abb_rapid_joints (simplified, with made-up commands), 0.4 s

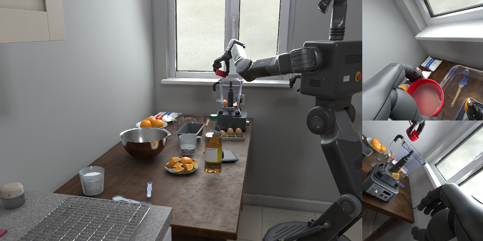R joints -20 55 15 139 41 -47 11, 387 -290 297, 46 4 -89, 81 39 44, 31, tips 15 23 124, 21 70 126, 4 70 125, -13 71 121, -27 72 109. L joints 75 0 -41 51 19 -74 44, 712 35 391, 18 -13 -97, -97 -15 -16, 67, tips 15 -6 124, 24 -88 125, 6 -87 125, -10 -43 56, -22 -42 51. Torso joints 391. Base. Camera -845 1487 653, 78 -57 -26, -59 -81 -1
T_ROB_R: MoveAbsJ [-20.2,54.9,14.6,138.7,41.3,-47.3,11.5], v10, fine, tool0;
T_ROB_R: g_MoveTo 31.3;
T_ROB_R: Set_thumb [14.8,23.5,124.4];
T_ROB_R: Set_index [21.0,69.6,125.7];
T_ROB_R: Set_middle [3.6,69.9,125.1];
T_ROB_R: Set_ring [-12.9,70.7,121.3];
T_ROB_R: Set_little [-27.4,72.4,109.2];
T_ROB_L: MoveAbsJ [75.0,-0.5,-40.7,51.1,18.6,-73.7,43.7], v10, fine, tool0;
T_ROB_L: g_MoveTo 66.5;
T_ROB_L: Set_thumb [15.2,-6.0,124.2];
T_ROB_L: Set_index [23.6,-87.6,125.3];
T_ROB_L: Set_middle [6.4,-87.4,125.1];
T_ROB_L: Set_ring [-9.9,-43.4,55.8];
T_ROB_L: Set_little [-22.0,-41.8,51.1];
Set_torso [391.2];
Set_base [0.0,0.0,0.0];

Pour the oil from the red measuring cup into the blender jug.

T_ROB_R: g_MoveTo 31.1;
T_ROB_R: Set_thumb [14.7,23.7,124.4];
T_ROB_R: Set_ring [-12.8,69.9,121.2];
T_ROB_R: Set_little [-27.6,72.8,109.3];
T_ROB_L: MoveAbsJ [75.6,-1.4,-45.8,51.7,13.5,-74.0,41.5], v60, fine, tool0;
T_ROB_L: g_MoveTo 51.6;
T_ROB_L: Set_thumb [16.0,-25.7,123.0];
T_ROB_L: Set_index [23.5,-78.0,125.2];
T_ROB_L: Set_middle [6.3,-77.8,124.1];
T_ROB_L: Set_ring [-10.0,-43.6,55.6];
T_ROB_L: Set_little [-21.6,-41.8,51.2];
